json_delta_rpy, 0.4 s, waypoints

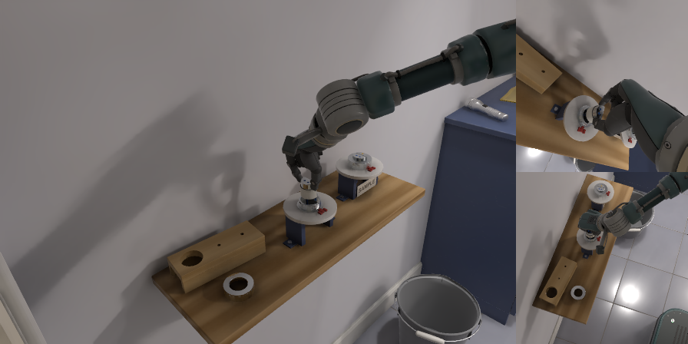R 658 -145 137, 0 -17 -98, 100 -5 1, 15, tips 15 26 124, 16 68 125, 7 45 63, -11 43 56, -22 42 51. Camera 153 361 573, 69 -52 -50, -63 -77 -7

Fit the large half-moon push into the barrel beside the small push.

{"arm": {"position": {"x": -0.2, "y": -0.2, "z": -7.0}, "rotation": {"roll": 0.5, "pitch": 0.0, "yaw": 0.0}, "grip": 0.01, "thumb": {"thumb_x": 1.1, "thumb_y": 15.0, "thumb_z": -3.1}, "index": {"index_x": 1.7, "index_y": -14.7, "index_z": -4.0}, "middle": {"middle_x": 0.0, "middle_y": 0.1, "middle_z": 0.0}, "ring": {"ring_x": -0.2, "ring_y": 0.3, "ring_z": -0.4}, "little": {"little_x": 0.4, "little_y": 0.0, "little_z": 0.0}}}
